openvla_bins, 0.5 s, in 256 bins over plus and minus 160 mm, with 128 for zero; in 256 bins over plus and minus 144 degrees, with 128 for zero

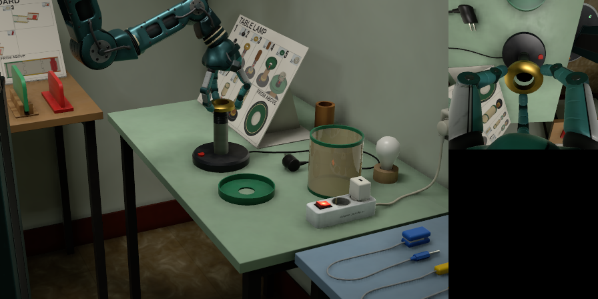R -6 -121 1889, 0 92 40, -99 -7 15, 66, tips 0 -40 152, 36 21 152, -36 21 152. Base. Camera 1605, 0 -92 -40

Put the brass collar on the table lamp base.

127 159 141 128 128 128 88 128 128 128 128 128 128 128 128 128 128 128 128
